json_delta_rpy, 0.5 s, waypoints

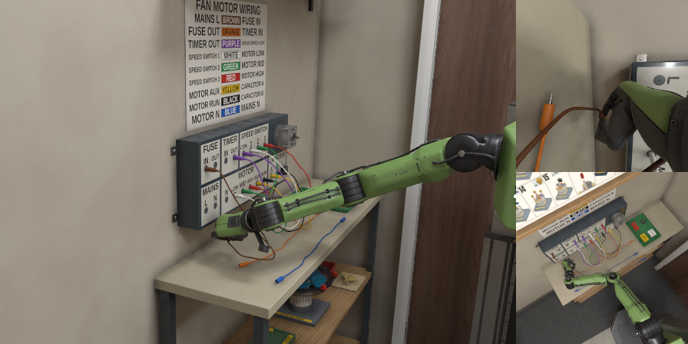R 317 -748 55, -61 -47 -63, 56 -83 8, 0, tips 17 36 106, 19 59 107, 7 45 63, -10 42 57. Base. Camera 1462 177 647, -78 -57 -25, -59 81 2

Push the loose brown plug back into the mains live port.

{"arm": {"position": {"x": 63.9, "y": 85.8, "z": 12.0}, "rotation": {"roll": 11.5, "pitch": 4.8, "yaw": 9.2}, "thumb": {"thumb_x": 0.4, "thumb_y": 3.7, "thumb_z": -1.8}, "index": {"index_x": 0.4, "index_y": -3.0, "index_z": -1.2}, "middle": {"middle_x": 0.0, "middle_y": 0.0, "middle_z": 0.4}, "ring": {"ring_x": 0.0, "ring_y": -0.5, "ring_z": 0.2}}, "base": {"forward": 0.2, "left": 0.0, "turn_left": 0.0}}
